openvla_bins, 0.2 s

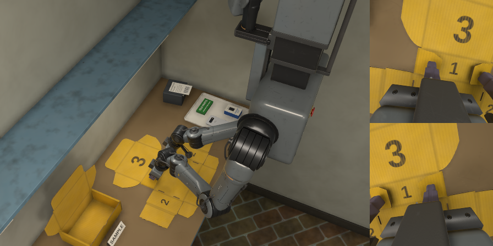R -90 154 1980, -35 49 80, 45 -66 60, 0. L -150 251 1890, -37 52 78, 39 -67 63, 0. Base. Camera 1603, 2 -67 -74

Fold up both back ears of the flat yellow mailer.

128 130 130 128 128 128 0 128 129 131 128 128 128 0 128 128 128
